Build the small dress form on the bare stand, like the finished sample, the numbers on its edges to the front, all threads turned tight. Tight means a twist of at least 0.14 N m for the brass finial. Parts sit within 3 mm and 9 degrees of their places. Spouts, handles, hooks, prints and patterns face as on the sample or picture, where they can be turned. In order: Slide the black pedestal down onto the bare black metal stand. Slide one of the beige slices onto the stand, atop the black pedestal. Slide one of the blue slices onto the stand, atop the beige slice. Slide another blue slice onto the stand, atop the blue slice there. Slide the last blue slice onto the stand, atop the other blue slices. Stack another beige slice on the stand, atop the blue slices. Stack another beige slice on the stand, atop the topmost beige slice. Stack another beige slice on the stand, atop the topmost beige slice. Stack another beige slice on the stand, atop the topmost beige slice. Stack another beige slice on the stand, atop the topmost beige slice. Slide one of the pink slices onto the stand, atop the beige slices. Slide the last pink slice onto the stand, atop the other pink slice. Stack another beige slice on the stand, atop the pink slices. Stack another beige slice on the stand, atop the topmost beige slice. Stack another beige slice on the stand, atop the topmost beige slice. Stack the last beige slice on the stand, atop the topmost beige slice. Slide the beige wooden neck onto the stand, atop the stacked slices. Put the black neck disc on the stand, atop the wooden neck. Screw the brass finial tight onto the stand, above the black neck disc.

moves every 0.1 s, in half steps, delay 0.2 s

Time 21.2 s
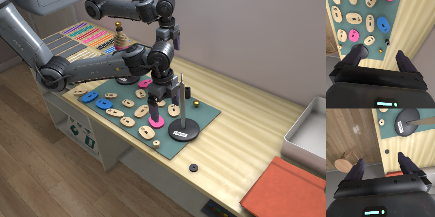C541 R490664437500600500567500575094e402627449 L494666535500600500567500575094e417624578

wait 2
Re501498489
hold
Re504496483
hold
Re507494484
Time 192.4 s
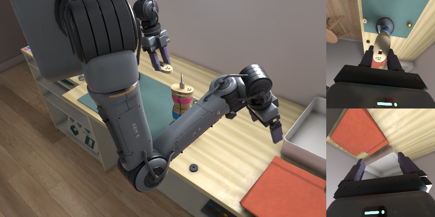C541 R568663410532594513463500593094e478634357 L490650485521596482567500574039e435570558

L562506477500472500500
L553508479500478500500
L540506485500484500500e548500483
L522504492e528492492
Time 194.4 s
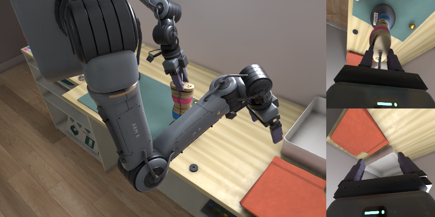C541 R568663409532594513463500593094e478634357 L507669478525596488542500591039e452584549

L500502500500500500510
L500502500500500500508
hold
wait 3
L497496500
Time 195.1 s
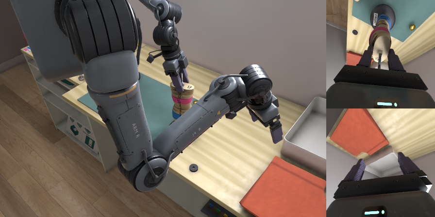C541 R568663410532594513463500593094e478634357 L507670478525596489542500591048e452584549

L484488506
L469478516
L449472527500504500500
L439474533500512500500
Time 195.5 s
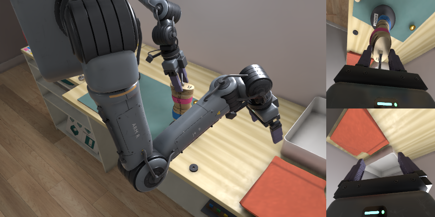C541 R568663409532594513463500593094e478634357 L505669479525596488542500591047e451583550

L443492532500524500500
L454512529500532500500
L459524526500536500500e449478514
L462526527500538500500
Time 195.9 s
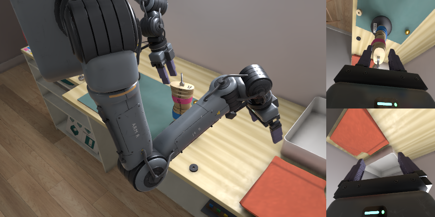C541 R568663410532594513463500593094e478634357 L494665485524596486551500586047e437578555

L464524528500540500500
L462524527500540500500
L462526527500538500500
L461526528500538500500
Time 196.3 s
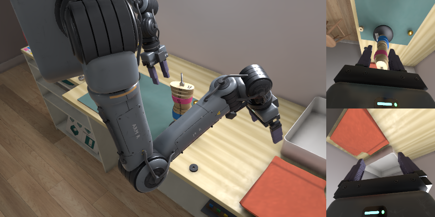C541 R568663410532594513463500593094e478635357 L485670491519596480573500568047e427573558

L461526528500538500500
L461526528500538500500
L462526527500538500500
L462526527500540500500
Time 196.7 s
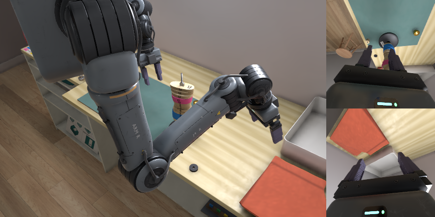C541 R568663410532594513463500593094e478635357 L477675497512596475590500544047e420571558

L462524529500540500500
L462524529500538500500
L461526528500538500500
L461526528500538500500
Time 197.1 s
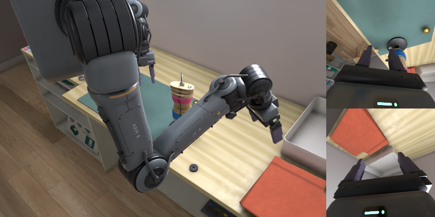C541 R568663410532594513463500593094e478635357 L468681503505596473599500516047e417570558

L462524529500538500500
L462524529501538502500
L462526529501538502500
L462526529500538500500
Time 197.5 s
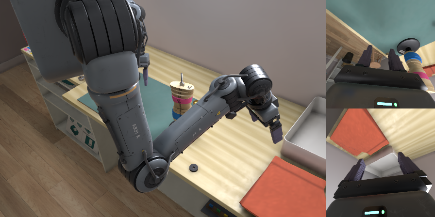C541 R568663410532594513463500593094e478635357 L460687509497596472599500487047e415570558

L460524531500538500500e503498500
L460524531500538500500
L465526530500538500500
L462526529500538500500
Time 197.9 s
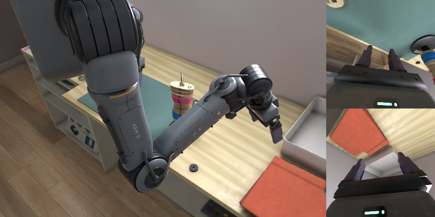C541 R568663410532594513463500593094e478635357 L452692515489596474593500462047e415570558

L462524529500540500500
L462524529500538500500
L463526531502538499500
L462526532502538499500
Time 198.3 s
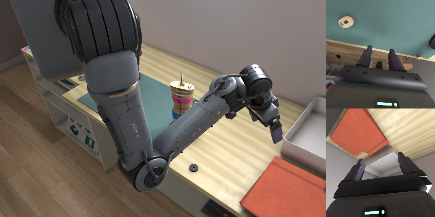C541 R568663410532594513463500593094e478634357 L442698523481596479575500434047e416571558

L463524531500538500500
L463524531500538500500
L463526531500538500500
L463526531500538500500
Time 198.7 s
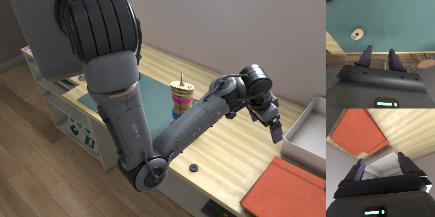C541 R568663410532594513463500593094e478634357 L434703529477596485553500415047e416573557

L463524531500538500500
L463524531500538500500
L463526531502538499500e507508499
L466528531502538499500
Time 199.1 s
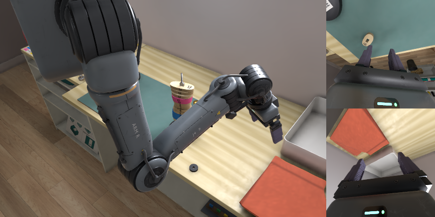C541 R568663410532594513463500593094e478634357 L426709536473596492526500403047e416575557

L469534529500536500500
L469540526500532500500
L479544518500522500500
L488540510500512500500
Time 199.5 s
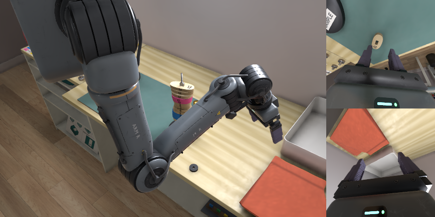C541 R568663410532594513463500593094e479635357 L419715542473596500501500400047e417577556

L497524503500506500500
L498508501
hold
hold
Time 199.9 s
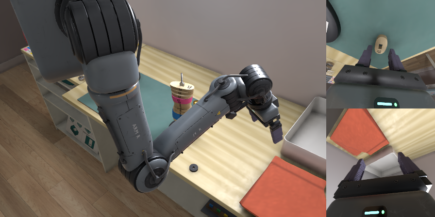C541 R568663409532594513463500593094e479635357 L415724545473596503485499401047e420583554

L502510499
L500522500
L502524499
L500518500
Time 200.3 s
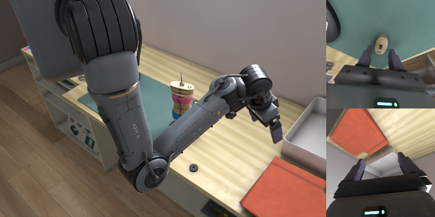C541 R568663410532594513463500593094e478635357 L415725546473596504485500401047e421584554

L500510500
L500504500502502499500
hold
L500500500500500500460
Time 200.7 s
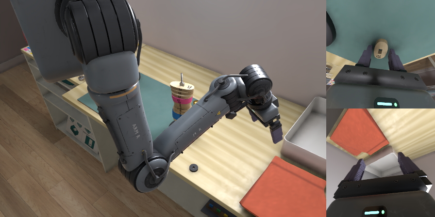C541 R568663409532594513463500593094e478635357 L415729545472596504485500401047e423588552

L498500501500500500460
L500500500500500500460
hold
L500500500500500500463
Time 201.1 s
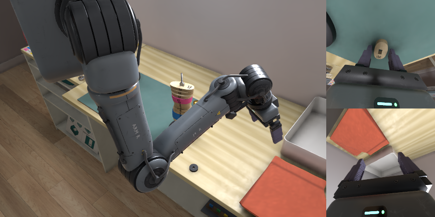C541 R568663410532594513463500593094e478635357 L415729546473596504485500401047e423588552

hold
L501496502
L500482500
L502466499500498500500
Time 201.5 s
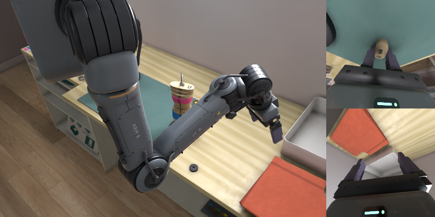C541 R568663410532594513463500593094e478635357 L415729545473596504485500401033e423588552

L512450492500488500500
L524440482500476500500
L533446474500468500500
L535458470498464501500
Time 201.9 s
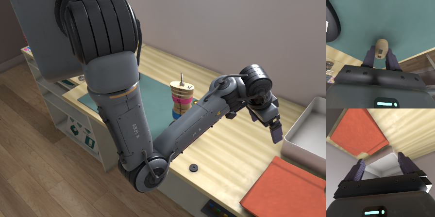C541 R568663410532594513463500593094e478635357 L416722545473596503489500401033e419582555

L537464466498462501500
L540464466500462500500
L538464468500462500500
L540466469500462500500
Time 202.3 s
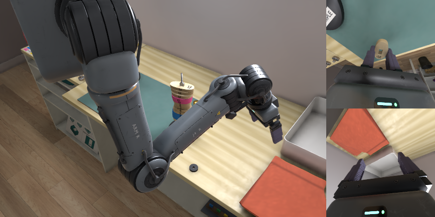C541 R568663410532594513463500593094e478635357 L424711538473596496515500401033e416576557

L540466469500462500500
L538464468500462500500
L538464468498462501500
L540464469498464501500
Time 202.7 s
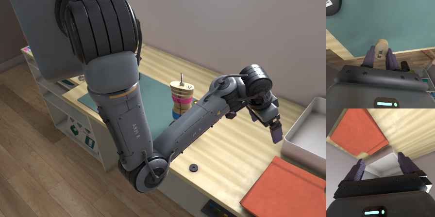C541 R568663410532594513463500593094e478635357 L433704532475596489543500410033e415573557

L541464471500464500500
L540464469500462500500
L540466469500462500500
L541466468500462500500e501484504
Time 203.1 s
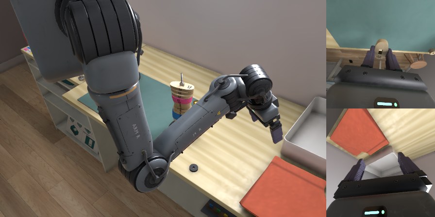C541 R568663410532594513463500593094e478635357 L441695525479596482566500425033e414570558

L541464468499462498500
L541464471500462500500
L540464469500462500500
L540464469500462500500
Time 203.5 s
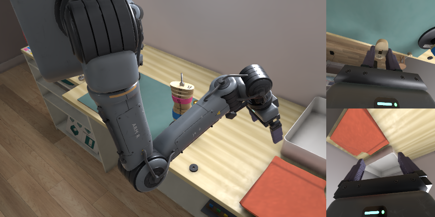C541 R568663410532594513463500593094e478634357 L450688518486596477585500448033e414567559

L541464471500462500500
L541464471498462501500
L541464471498462501500
L541466471500462500500
